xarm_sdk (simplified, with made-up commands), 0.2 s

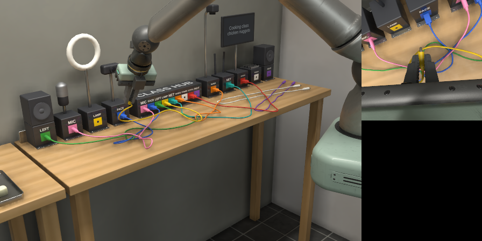R 706 153 123, 46 -15 -88, -54 -83 -14, 9. Camera -73 1084 497, 50 -79 -35, -85 -53 -3
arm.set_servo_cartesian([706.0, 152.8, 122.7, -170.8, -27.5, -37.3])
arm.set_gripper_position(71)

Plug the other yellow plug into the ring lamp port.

arm.set_servo_cartesian([748.2, 168.9, 104.7, -169.6, -27.7, -32.3])
arm.set_gripper_position(38)
